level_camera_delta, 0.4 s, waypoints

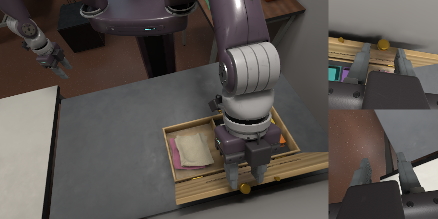R -499 524 491, 0 100 0, -8 0 -100, 44. L 125 375 33, 12 82 -56, -98 0 -21, 42. Base. Camera 1475, -9 88 46, 99 10 0

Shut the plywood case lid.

R500500500500500500500 L504524483500500500500 B500500500
